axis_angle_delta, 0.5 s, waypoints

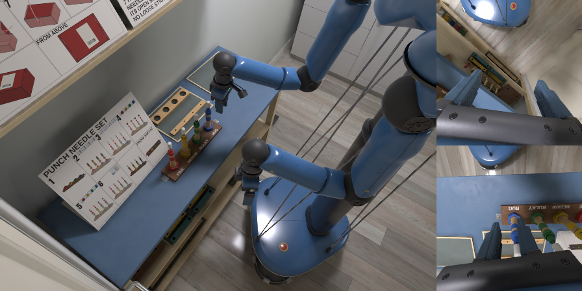R 437 -188 182, 0 0 -100, 43 90 0, 30. L 354 161 183, 0 0 -100, 0 100 0, 94. Base. Camera 472 628 1143, -2 -55 -84, -100 -1 3

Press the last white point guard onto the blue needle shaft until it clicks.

right position: -4.6 -3.6 0.4; rotation: 0.52 0.80 -0.31 0.2
left position: 0.0 0.0 0.0
base: 0.0 0.0 0.0
